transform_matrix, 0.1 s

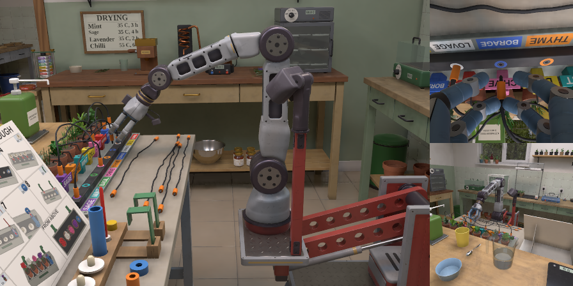R 811 -16 891, 65 -2 -76, 4 100 0, 29, tips 18 -23 147, 18 23 147, -18 9 144, -18 -9 144. Base. Camera 437 1382 1295, 3 -95 -30, -100 -2 -2
matrix: -0.760 0.035 0.649 0.811 0.027 0.999 -0.022 -0.016 -0.650 0.001 -0.760 0.891; gripper: 0.029; thumb: 0.018 -0.023 0.147; index: 0.018 0.023 0.147; middle: -0.018 0.009 0.144; ring: -0.018 -0.009 0.144
base: 0.000 0.000 0.000

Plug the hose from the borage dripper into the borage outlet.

matrix: -0.756 0.036 0.653 0.811 0.028 0.999 -0.024 -0.016 -0.654 0.000 -0.757 0.887; middle: -0.018 -0.005 0.137; ring: -0.018 0.005 0.137
